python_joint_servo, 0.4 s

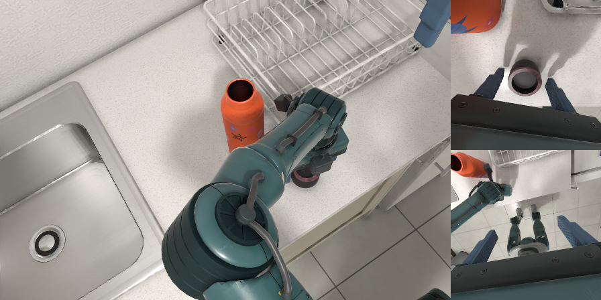R joints 141 21 -109 84 -44 98 -122, 409 -83 1340, 0 0 -100, 0 -100 0, 110. L joints 101 8 -127 84 107 -57 54, 470 33 941, -1 1 -100, -22 -98 -1, 76. Torso joints 489. Camera 270 266 1661, 41 -15 -90, -53 -84 -10
right.servo_j([2.469, 0.374, -1.903, 1.465, -0.761, 1.714, -2.134])
right.gripper.move(0.110)
left.servo_j([1.755, 0.146, -2.216, 1.468, 1.865, -1.003, 0.948])
left.gripper.move(0.076)
torso.move(0.489)

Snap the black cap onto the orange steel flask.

left.servo_j([1.742, 0.143, -2.220, 1.461, 1.855, -0.993, 0.950])
left.gripper.move(0.049)
